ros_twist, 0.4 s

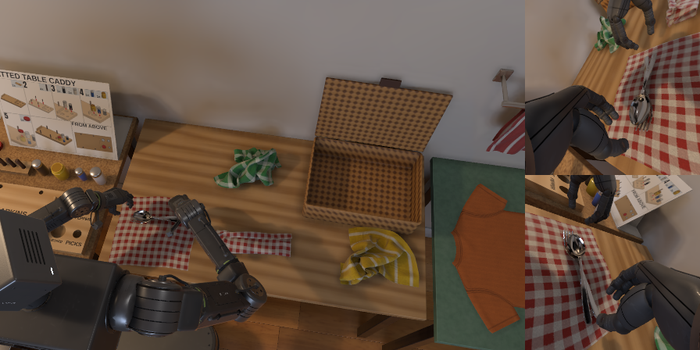R 440 -89 70, -1 0 -100, 71 71 -1, 29, tips 12 19 105, 18 60 105, 3 61 105, -10 61 102, -23 62 92. L 430 101 70, 0 0 -100, -76 65 0, 30, tips 13 -18 104, 18 -60 105, 4 -61 105, -11 -61 102, -23 -63 91. Base. Camera -51 -435 1420, 45 6 -89, 15 -99 1

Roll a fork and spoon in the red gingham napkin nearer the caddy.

right_twist: {linear: {x: 0.045, y: -0.005, z: -0.010}, angular: {x: -0.02, y: 0.00, z: 0.54}}
right_gripper: {position: 0.030}
right_thumb: {thumb_x: 0.000, thumb_y: 0.000, thumb_z: 0.000}
right_index: {index_x: 0.000, index_y: 0.000, index_z: 0.000}
right_middle: {middle_x: 0.000, middle_y: 0.000, middle_z: 0.000}
right_ring: {ring_x: 0.000, ring_y: 0.000, ring_z: 0.000}
right_little: {little_x: 0.000, little_y: 0.000, little_z: 0.000}
left_twist: {linear: {x: 0.041, y: 0.009, z: -0.009}, angular: {x: 0.00, y: -0.01, z: -0.49}}
left_gripper: {position: 0.030}
left_thumb: {thumb_x: 0.000, thumb_y: 0.000, thumb_z: 0.000}
left_index: {index_x: 0.000, index_y: 0.000, index_z: 0.000}
left_middle: {middle_x: 0.000, middle_y: 0.000, middle_z: 0.000}
left_ring: {ring_x: 0.000, ring_y: 0.000, ring_z: 0.000}
left_little: {little_x: 0.000, little_y: 0.000, little_z: 0.000}
cmd_vel: {linear: {x: 0.000, y: 0.000}, angular: {z: 0.000}}
